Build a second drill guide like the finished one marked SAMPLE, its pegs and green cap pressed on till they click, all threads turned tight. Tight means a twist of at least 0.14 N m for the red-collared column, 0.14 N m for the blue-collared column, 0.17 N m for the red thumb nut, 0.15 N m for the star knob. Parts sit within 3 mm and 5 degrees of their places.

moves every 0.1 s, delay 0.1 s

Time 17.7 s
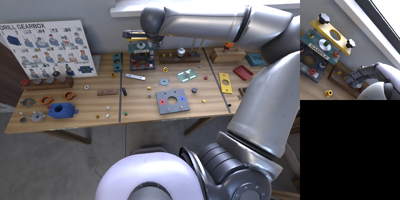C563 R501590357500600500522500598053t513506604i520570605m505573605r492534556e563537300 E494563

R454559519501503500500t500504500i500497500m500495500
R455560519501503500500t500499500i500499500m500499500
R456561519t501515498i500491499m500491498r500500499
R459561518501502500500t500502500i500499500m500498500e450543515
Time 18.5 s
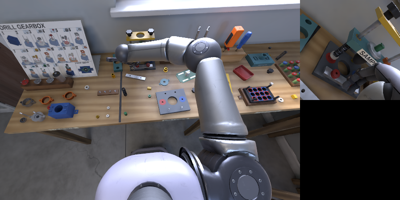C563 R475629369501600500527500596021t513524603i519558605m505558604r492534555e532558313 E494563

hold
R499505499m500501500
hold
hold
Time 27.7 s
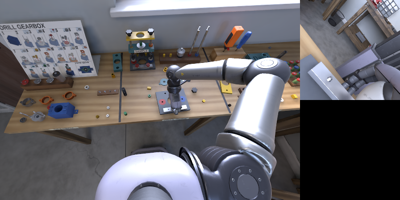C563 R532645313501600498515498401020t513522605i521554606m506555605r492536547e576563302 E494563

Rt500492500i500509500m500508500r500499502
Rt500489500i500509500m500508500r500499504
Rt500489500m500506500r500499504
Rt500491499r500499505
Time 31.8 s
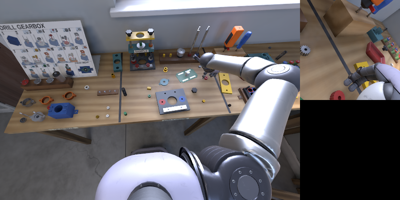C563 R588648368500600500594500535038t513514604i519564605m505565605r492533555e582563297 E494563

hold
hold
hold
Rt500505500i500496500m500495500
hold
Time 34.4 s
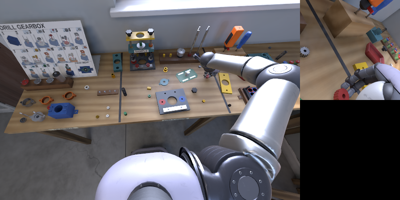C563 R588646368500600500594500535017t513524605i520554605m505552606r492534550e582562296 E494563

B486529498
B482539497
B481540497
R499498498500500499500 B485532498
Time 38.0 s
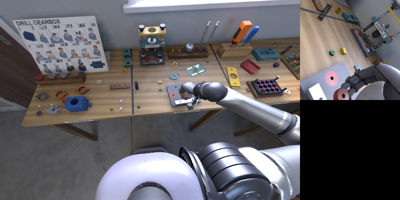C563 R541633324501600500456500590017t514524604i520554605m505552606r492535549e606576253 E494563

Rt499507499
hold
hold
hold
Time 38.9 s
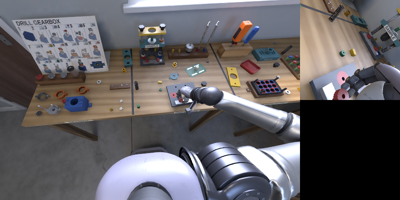C563 R540638323500600500452500588017t513523605i520554605m505552606r492535549e606574255 E494563

hold
R499500501
hold
hold
R500501500
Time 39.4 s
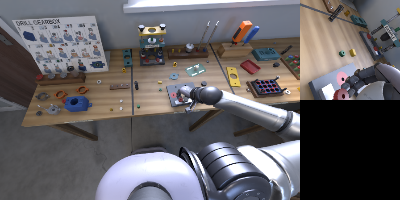C563 R539638323500600500452500588017t513523605i520554605m505552606r492535549e605573256 E494563

R501503500499500500500
R502505500
R501506501499500501500
R500507501
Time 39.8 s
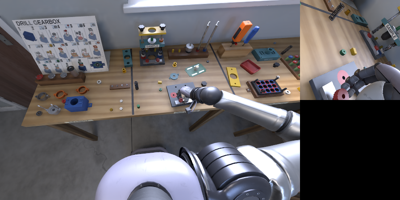C563 R540639323500600499452501588017t513523605i520554605m505552606r492535549e605573256 E494563

R500508500
hold
hold
R499501500
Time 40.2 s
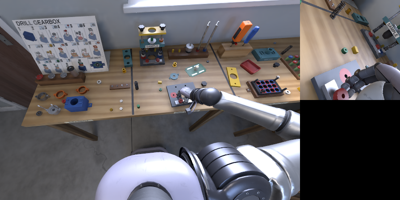C563 R540641323499600499452501588016t513523605i520554605m505551605r492535549e605572257 E494563

hold
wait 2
R499501500499515499500t500504499i500498499m500499499
R499501500499530499500t500499500i500499500m500499500e497487519
R499501500500546500500t500501500m500499500
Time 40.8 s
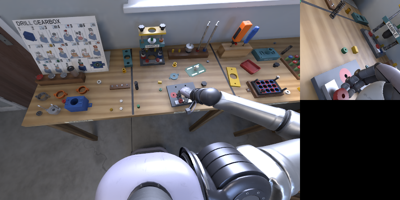C563 R540642323500600499454501589016t513523605i520554605m505551605r492535549e605572258 E494563

R499500500501556500500t501501500i500499500e483476549
R499499500502565500500t501507499m500497499r500498506
R498499500502571501500t501512497i499496499m500495498r500499504
R497499500502576501500t501515496i499493498m500494497r500500501
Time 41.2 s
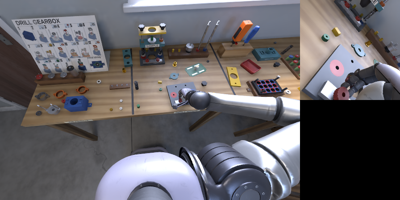C563 R541642323500600497508503600018t513523605i520555605m505552606r492535550e601564271 E494563

R497499501502578500500t502513496i499494498r500500498e452498564
R497498501502579499500t503511497i499496499m500497499r500500498
R498498501501579499500t505510497i499497499m500498499r500500498
R498498501501579499500t506513497i499497499m500497499r500500498
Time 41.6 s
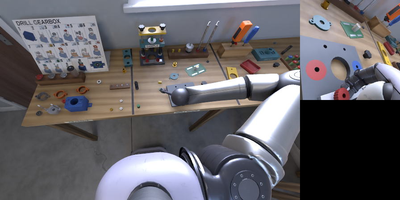C563 R541642323498600500579502561015t509523605i520553605m505550605r492534551e587561293 E494563

R498498501500579499500t507515496i499496499m500496498r500500498
R498498501500580499500t507516496r500500498
R498498502500580500500i499495499m500495498
R499498502500580500500r500501498
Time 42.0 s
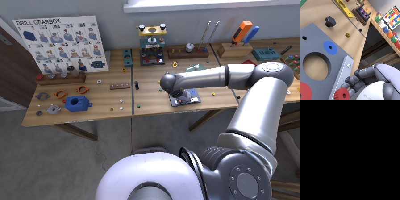C563 R541642323499600501598501481016t510524604i520553605m505550605r492534549e578565301 E494563

R499498502501580500500i499494498
R500498502501580500500t507512497i499495498m500495498
R501498502500580500500t506510497i499496498m500496498r499501499
R501498502500580501500t506509498i499496499m500497499r499501500
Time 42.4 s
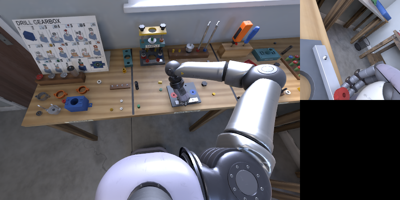C563 R540642322501600502549501413015t511524605i520554605m505551605r492535547e578568300 E494563

R502498502500581501500t505512497i499494499m500496498
R502498502501581501500t506514496i499494498m500495498
R502498501501581501500t505515496i499493498
R502498501500580501500
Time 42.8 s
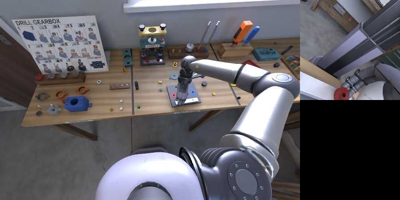C563 R540642323502600501466502406016t512524605i520554605m505551605r491536547e587569293 E494563

R502498500500580501500
R502498500500580501500
R502498499501581501500
R501497499501575502500
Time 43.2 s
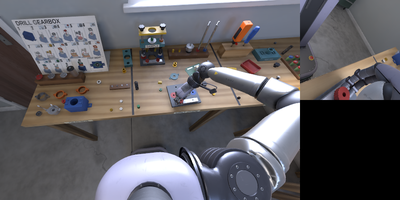C563 R540642323503600499407503465015t512525605i520555605m505551605r491536547e598569278 E494563

R500497498501565502500t505512497
R499497498501547503500
R499497498501528502500t505511497m500495498
Rt505511497i499493498
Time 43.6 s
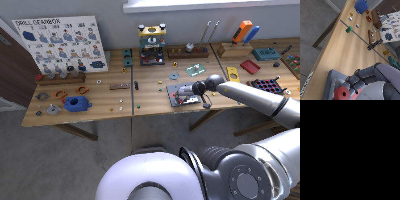C563 R540642323503600498407503536015t512525605i520555605m505551605r491536547e604571264 E494563

R498498499501505501500t505510497i499495498m500496498
Rt505509498
Ri499494499m500497499
Rt504512496i499493498m500496498
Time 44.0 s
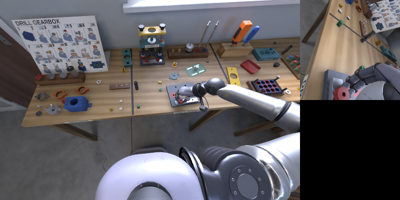C563 R540642323501600498411502546016t513525605i520555605m505551605r491536547e604571261 E494563

Rt502506498i500497499m500498499
Rt499500500i500501500m500500499
Rt500498500i500502500m500502500
Rt500497500i500503500m500503500
Rt501497500i500504500m500504500
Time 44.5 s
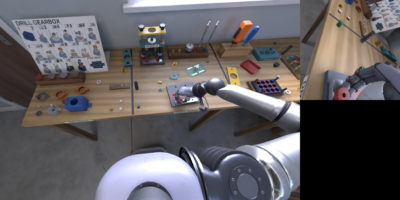C563 R540642323501600498411502546020t512522605i520556605m505553605r491536547e604571262 E494563

Rt501493500i500508500m500510500r500499502
Ri500505500r500499504
Rt500496500m500506500r500499504
R499499500r500499505
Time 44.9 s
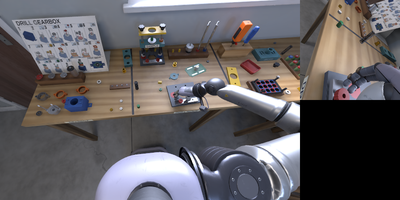C563 R540642323501600498411502547034t513516605i520563605m505562605r491535550e604571262 E494563

Rr500499504
R499499499501491500500r501499504
R500499499502477500500
R500499499501459500500
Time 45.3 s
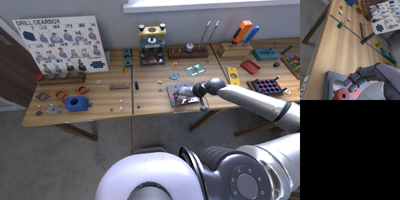C563 R540642323501600499410501543035t512515605i520563605m505563605r492534555e604571262 E494563

R500499500501442501500
R499499501500430501500
R498498501500424502500
R497498501500422502500
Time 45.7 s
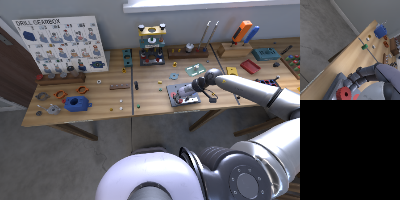C563 R541642323502600500402502483035t512515605i520563605m505563605r492534555e601569271 E494563

R497498500499421501500
R498498499499421500500
R498498499499421500500e465507541
R499498500499421500500
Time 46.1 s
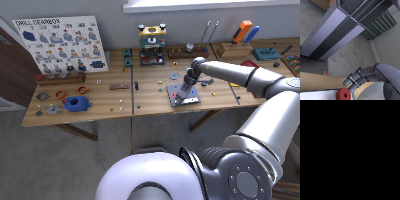C563 R540642323501600501449501414035t512515605i520563605m505563605r492534555e590567289 E494563

R499499499499422500500
R500499500500422500500
R499499500500422499500
R499499500500422499500
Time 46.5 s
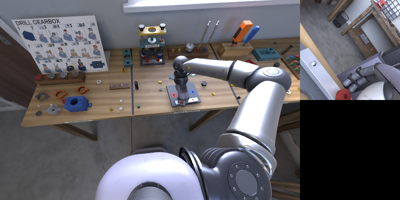C563 R540641323500600501533501405035t512515605i520563605m505563605r492534555e580568299 E494563

R499499499500421499500e491491506
R499499499500421499500
R499499499499422499500
R499499500500422499500
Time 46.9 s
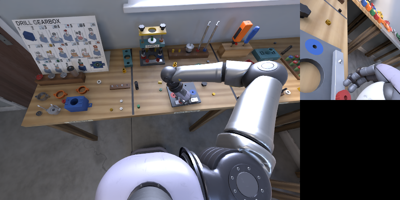C563 R541642323500600501593500464035t512515605i520563605m505563605r492534555e576565301 E494563

R499499499500422499500
R498499499500422500500e528489475
R498498499500421499500
R498498499500421499500
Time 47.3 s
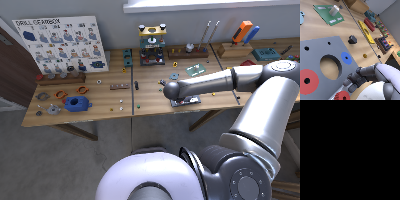C563 R541642323500600500589500546035t512515605i520563605m505563605r492534555e581561297 E494563

R498498499500421499500e550502439
R498498498500424499500
R498499498500429499500
R498499499501434500500
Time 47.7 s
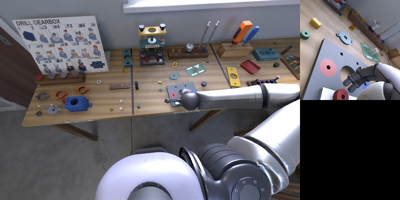C563 R541642323500600499524501597035t512515605i520563605m505563605r492534555e595560281 E494563

R497499500501440500500
R496499501502449501500
R496498501502465501500
hold
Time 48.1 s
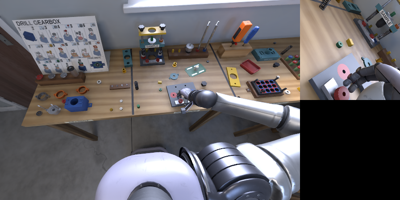C563 R541642323501600499462501592035t512515605i520563605m505563605r492534555e605568261 E494563

R498499501
hold
hold
hold
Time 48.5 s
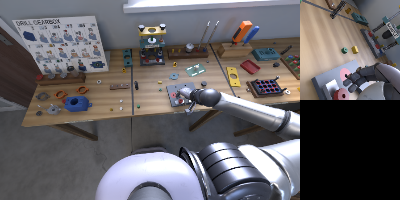C563 R540642323500600500452500588035t512515605i520563605m505563605r492534555e605573257 E494563

Rt500506500i500496500m500495500
Ri500490500m500490500
Rt500506499m500495500
Rt500506500i500495500m500495500
Ri500497500m500497500
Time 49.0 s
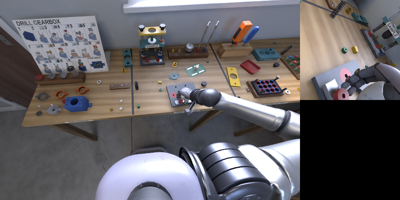C563 R540642323500600500452500588021t513521604i520555605m505555605r492534555e605572257 E494563

Rt500504500i499500500
Rt500502499i499498499m500500499
Rt501507497i499495498m500498498r500500498
Rt501511496i499493498m500496498
Rr500500497
R499499500500503500500t501511497i499493498m500496499
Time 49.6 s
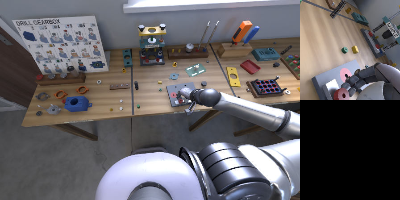C563 R540642323500600500452500588016t512524604i520554605m505553604r492534554e605572257 E494563

R499499500500515500500r500500498e498490508
R500500500500531500500r500500498e495480523
R499500500500546500500r500500498e488470542
R499499500501557500500
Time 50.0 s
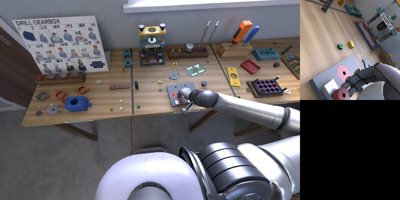C563 R541641323501600499470501595016t512525604i520554605m505553604r492534551e605569260 E494563

R498499501501565500500i499492498r500500498
R498499501502572501500
R498499501502576500500e450491572
R498499501502578500500r499501498
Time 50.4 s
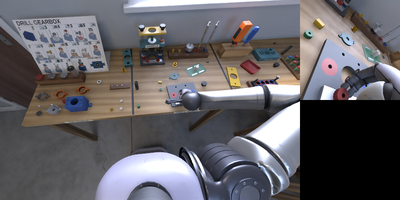C563 R541642323500600499539501592016t512524604i520553605m505551604r492534549e596560280 E494563

R498499501501579499500
R498499501501579499500t503513497i499496499
R498499500500579499500
R499499500500579499500t506513497r500501499e479517518
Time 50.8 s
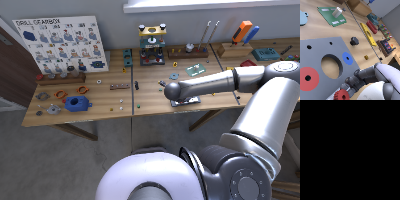C563 R541642323500600500595500531016t509523604i520551605m505551604r491535547e582560297 E494563

R499499501500580500500
R499500501500580500500
R499500501500580501500
R500499501500580501500
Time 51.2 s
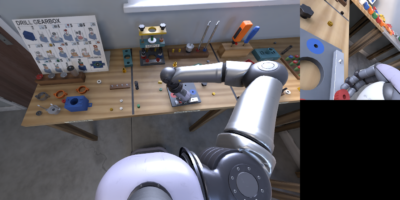C563 R541641323500600501586500448016t510524604i520552605m505552604r491536547e577565302 E494563

R500499502500580501500
R501499502500580501500t506512497i499494498
R501500501500580501500
R501500501500580501500
